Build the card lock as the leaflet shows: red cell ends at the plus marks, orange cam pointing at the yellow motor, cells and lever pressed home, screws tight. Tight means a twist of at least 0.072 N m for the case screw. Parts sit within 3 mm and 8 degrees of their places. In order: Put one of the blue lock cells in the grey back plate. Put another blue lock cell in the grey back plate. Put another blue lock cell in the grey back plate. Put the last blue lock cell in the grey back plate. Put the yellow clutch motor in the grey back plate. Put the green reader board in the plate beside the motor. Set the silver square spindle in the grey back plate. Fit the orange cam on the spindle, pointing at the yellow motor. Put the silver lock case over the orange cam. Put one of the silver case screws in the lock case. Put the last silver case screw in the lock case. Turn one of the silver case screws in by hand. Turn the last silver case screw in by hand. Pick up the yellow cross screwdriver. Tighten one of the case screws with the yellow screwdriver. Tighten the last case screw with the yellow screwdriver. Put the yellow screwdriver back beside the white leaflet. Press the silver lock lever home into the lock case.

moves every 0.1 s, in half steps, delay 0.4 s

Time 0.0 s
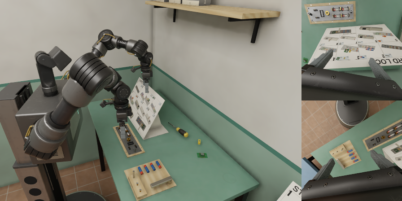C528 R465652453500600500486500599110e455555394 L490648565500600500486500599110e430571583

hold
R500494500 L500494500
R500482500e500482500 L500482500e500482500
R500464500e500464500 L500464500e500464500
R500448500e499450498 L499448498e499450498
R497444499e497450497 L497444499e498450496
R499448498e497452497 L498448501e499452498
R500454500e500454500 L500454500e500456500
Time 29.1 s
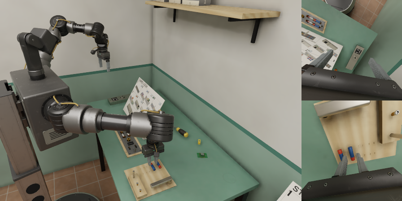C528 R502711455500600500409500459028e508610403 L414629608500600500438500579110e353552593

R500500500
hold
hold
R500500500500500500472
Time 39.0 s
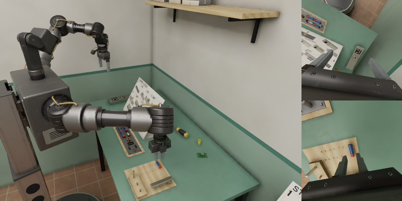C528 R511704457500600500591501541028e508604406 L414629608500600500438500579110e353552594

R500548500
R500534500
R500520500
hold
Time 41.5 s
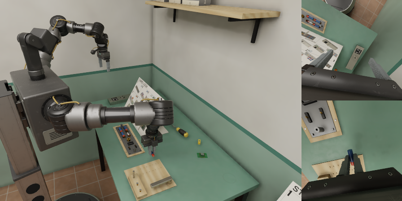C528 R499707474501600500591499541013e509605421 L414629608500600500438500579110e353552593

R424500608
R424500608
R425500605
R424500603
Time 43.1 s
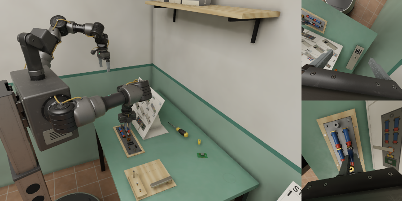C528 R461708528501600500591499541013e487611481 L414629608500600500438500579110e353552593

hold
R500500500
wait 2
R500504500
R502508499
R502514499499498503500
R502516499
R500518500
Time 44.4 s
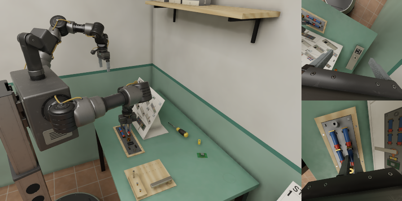C528 R461711528499600499591501541013e487613481 L414629608500600500438500579110e353552593

R500516500
R500516500
R500512500
hold
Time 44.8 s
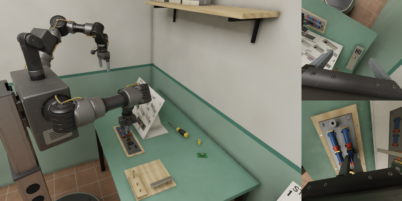C528 R461714528499600499591501542013e486615481 L414629608500600500438500579110e353552593

hold
R500506500
R500504500
R500500500
R500498500
hold
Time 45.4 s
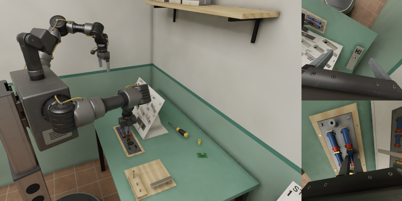C528 R461715528500600500591500542013e486617481 L414629608500600500438500579110e353552593

hold
hold
R500498500500500500511
hold
hold
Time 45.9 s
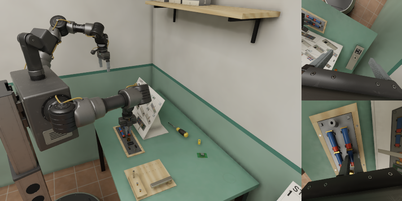C528 R461715528499600499591501542013e486616481 L414629608500600500438500579110e353552593

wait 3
R499488498
R499470498
R500436496500492500500
R501408491500484500500e510424487
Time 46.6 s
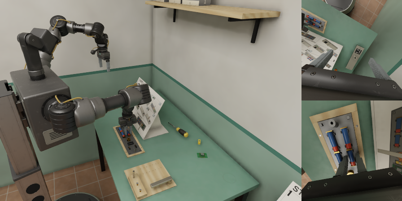C528 R461715528499600499591501542024e486616481 L414629608500600500438500579110e353552593

R498390475500478500500
R497392456500474500500
R493414431500472500500
R493440412500474500500
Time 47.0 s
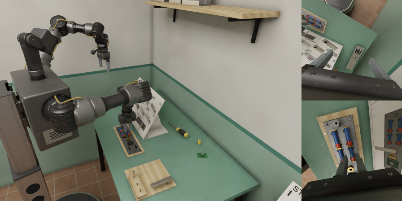C528 R461707528499600499590501544024e487612480 L414629609500600500438500579110e353552593

R490468394498474501500
R489488385498474501500
R490500398498478501500
R492502419498484501500
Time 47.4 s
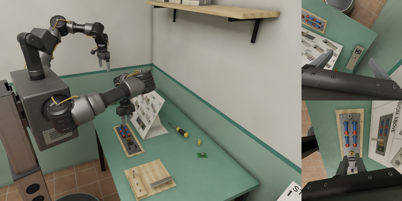C528 R460687518500600500580500559024e491596473 L414629609500600500438500579110e353552593

R496502450
R497502473498496501500
R498500490
R498500496
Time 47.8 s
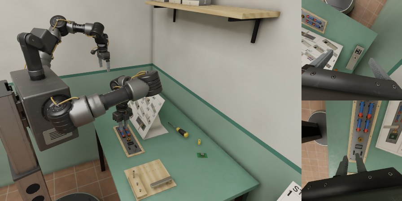C528 R458685498500600500570500571024e498592460 L414629608500600500438500579110e353552593

hold
hold
B504500502
B515500509
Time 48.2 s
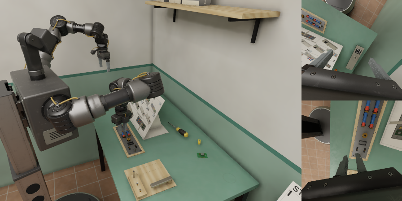C528 R458685492500600500568500573024e500592456 L414629608500600500438500579110e353552593

B529500518
B542501526
L506508510 B552501532
B557502534
B555502533
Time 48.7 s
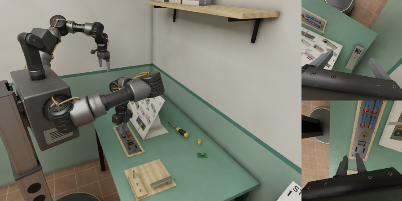C528 R459684494500600500567500574024e502592459 L413629610500600500437500578110e354552595

B547501529
B536501522
B522500514
L497496493
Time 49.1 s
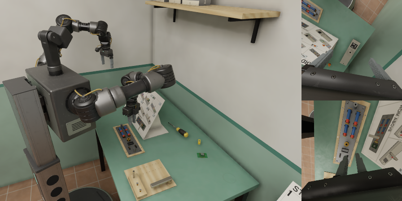C528 R472685518500600499560501580024e517592486 L416629629500600500430500572110e357552608

hold
hold
hold
hold
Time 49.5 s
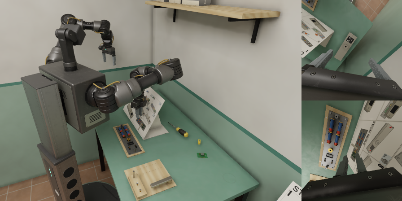C528 R480685537500600499554501584024e527592507 L417630644500600499426500567110e359552617

L502502506
hold
hold
L498498496
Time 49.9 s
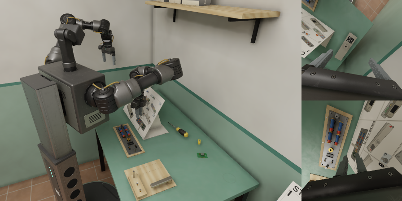C528 R480684535500600500554500584024e527592507 L416629642500600500426500567110e359552617

hold
hold
R498500484490506506500e498490496
R496500460479514511500e504480488
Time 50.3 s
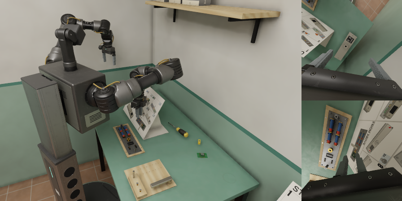C528 R480685536500600499554501584024e527592507 L417629643500600500426500567110e359552617

R495498420466528518500e520490464
R493498384458544524520e541512433
R491496359454556526500e556528405
R491496350456564525500e558534380
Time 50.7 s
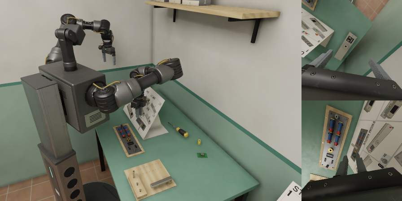C528 R480685535499600497555503583024e527591507 L417629643500600500426500567110e359552617

R493496349464568517500
R503496356473568507500
R525496379478564498500
R554498412481558491500
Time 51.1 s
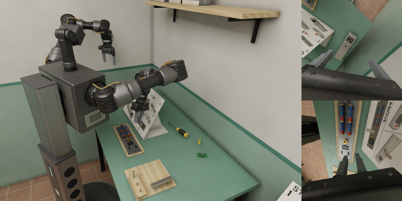C528 R478684515481595475572531562028e534592496 L416629643500600500426500567110e359552617

R591502458481560480500
R620502496483564470500e495486420
R637504527492570460500e492480445
R646504543501574450500e492482456
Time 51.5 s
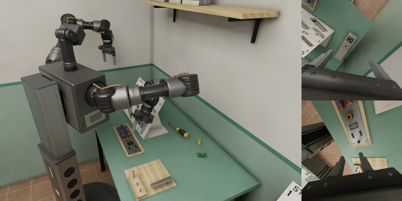C528 R480684487461587470588545516044e543598465 L417629643500600500426500567110e359552617

R651504550509578444500e493492462
R653502551513580443500e495494472
R653500549513580453500e496496486
R650500548508578466500
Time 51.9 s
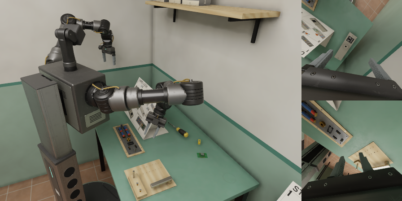C528 R501684484465591478592528473044e542596446 L417629643500600500426500567110e359552618

R650500548505578481500
R646502548502578488500
R642510545501574493500
R635522543500570496500
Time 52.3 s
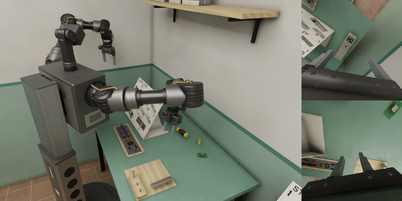C528 R529685493491600496570503429044e541595440 L416629642500600500426500567110e359552617

R619546537501566497500
R595570530501558497500
R562582520498548496500
R533576512498536496500
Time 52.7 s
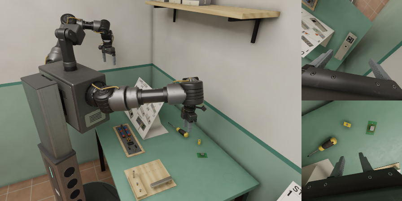C528 R557686502499600500525500403044e543596448 L417629643500600500426500567110e359552618

R513552505501520497500e498528520
R505528502501510497500
R501510502
hold
